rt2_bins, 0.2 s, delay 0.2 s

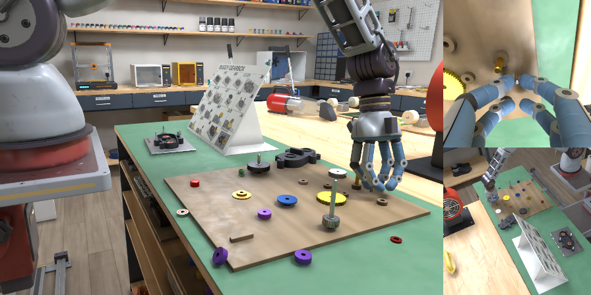R 843 -127 36, -4 -25 -97, 98 -17 0, 5, tips 19 -10 147, 18 11 147, -18 10 147, -18 -11 147. Base. Camera 288 -566 289, 39 88 -27, 91 -41 0

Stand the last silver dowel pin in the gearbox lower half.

0 128 128 128 128 128 128 255 128 129 127 128 125 126 128 127 127 128 129 127 128 128 128
